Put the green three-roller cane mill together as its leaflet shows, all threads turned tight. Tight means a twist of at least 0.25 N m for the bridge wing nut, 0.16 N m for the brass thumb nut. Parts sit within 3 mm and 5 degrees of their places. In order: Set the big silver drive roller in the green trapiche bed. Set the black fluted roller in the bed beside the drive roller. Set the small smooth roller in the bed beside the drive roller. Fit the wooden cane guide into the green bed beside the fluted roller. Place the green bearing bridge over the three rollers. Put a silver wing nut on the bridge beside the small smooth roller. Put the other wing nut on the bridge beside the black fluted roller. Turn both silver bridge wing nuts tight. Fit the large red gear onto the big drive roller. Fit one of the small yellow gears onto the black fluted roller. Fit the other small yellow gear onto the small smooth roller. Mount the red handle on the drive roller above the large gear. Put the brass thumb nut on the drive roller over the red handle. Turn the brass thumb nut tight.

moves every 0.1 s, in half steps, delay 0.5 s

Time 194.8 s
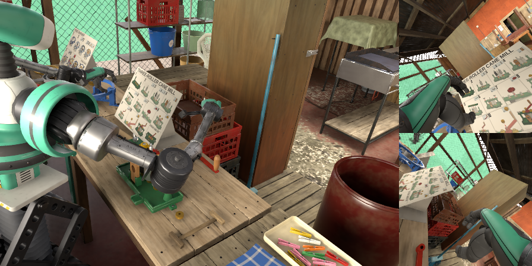C530 R519655548511589545507454589048t515515624i523578625m506578625r490540566l479539559e489629426 L404650611543579545445562443046t515484624i523422626m507423625r490459566l479461560e290602557

R521524491487566525500
R519522491485566521500
R516522493485568519500
R512524493485568517500
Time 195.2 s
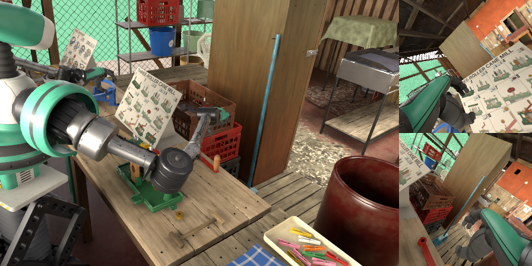C530 R525661546508593536547465581048t515515624i523578625m506578625r490540566l479539559e488632428 L404650611543579545445562443046t515484624i523422626m507423625r490459566l479461560e290602557

R510522491485568515500
R506522492483568513500
R504522492483568513500
R502526494483568511500
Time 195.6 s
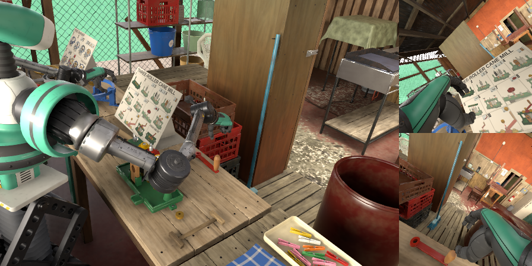C530 R530667544506597524584482552048t515515624i523578625m506578625r490540566l479539559e486639439 L404650611543579545445562443046t515484624i523422626m507423625r490459566l479461560e290602557

R500530494482566507500
R496538498484552505500
R496546498488536503500
R498546498494518500500
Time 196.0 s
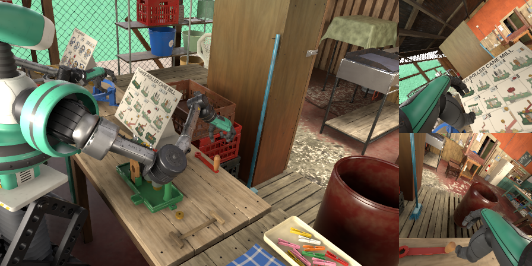C530 R532672542503599512600496508048t515515624i523578625m506578625r490540566l479539559e482641455 L404650611543579545445562443046t515484624i523422626m507423625r490459566l479461560e290602557

R498536498
R500520500
R500506500
hold
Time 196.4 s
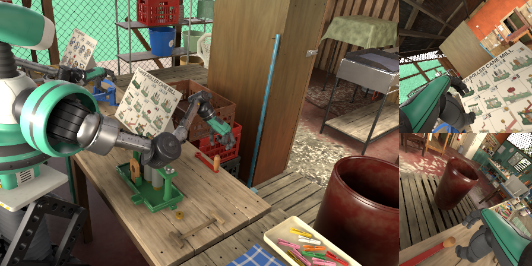C530 R532679541500600502594501467048t515515624i523578625m506578625r490540566l479539559e477640469 L404650611543579545445562443046t515484624i523422626m507423625r490459566l479461560e290602557

hold
hold
R496520504
R492540508
